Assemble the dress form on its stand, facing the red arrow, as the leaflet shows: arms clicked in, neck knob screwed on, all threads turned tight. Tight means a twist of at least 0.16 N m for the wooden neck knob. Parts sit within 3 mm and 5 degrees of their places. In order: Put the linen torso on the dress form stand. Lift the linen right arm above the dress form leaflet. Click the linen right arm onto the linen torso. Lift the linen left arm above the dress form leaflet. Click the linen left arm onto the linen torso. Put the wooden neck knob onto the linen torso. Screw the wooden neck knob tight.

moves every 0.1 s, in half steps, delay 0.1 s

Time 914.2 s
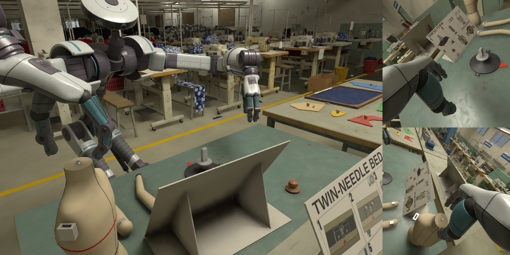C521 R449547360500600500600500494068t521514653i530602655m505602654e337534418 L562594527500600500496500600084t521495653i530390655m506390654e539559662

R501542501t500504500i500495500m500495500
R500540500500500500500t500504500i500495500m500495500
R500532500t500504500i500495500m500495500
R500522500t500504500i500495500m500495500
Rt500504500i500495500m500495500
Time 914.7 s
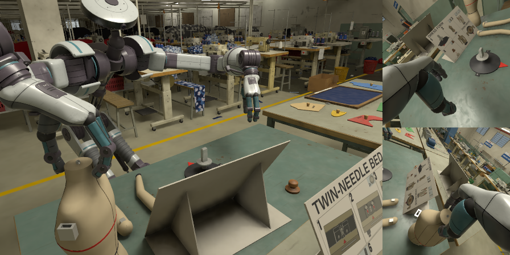C521 R449556360501600500600499495055t521520653i530595655m505595654e335536419 L562594527500600500496500600084t521495653i530390655m506390654e539559662

Rt500504500i500494500m500495500
Rt500504500i500494500m500495500
Rt500499500i500494500m500495500
Ri500499500m500495500
Rm500495500
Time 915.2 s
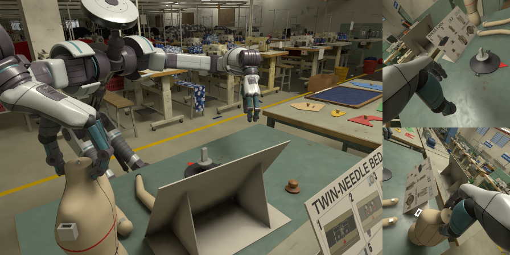C521 R449556360501600500600499495047t521520653i530589655m505587655e335536419 L562594527500600500496500600084t521495653i530390655m506390654e539559662

Rt500508499i500494499m500499500
Rt501522496i500486497m501496498
Rt503534492i499479494m501491496
R499496501t503536491i499476493m501489496
R500490500i499475492m500488496e500492500
R500480500t503535490e501490499
R500468503i499475493e504490498
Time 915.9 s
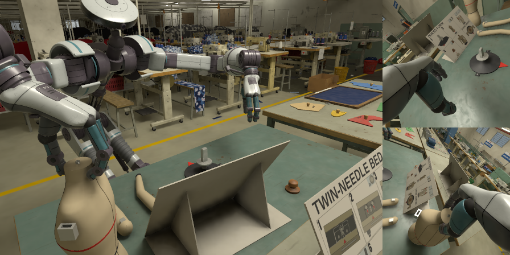C521 R449555360501600500600499495042t521524653i530587655m505586654e335535419 L562594527500600500496500600084t521495653i530390655m506390654e539559662

R498458511500502500500
R495452520
R490444532500504500500
R488440540500508500500
R486436552500510500500
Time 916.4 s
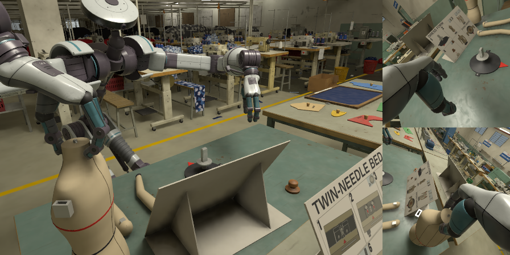C521 R447544365501600500600499491042t521524653i529587655m505586654e333534420 L562594527500600501496500600084t521495653i530390655m506390654e539559662

R486438563500510500500
R484438574500512500500
R483438584500514500500
R485442594500516500500
R485444600500516500500
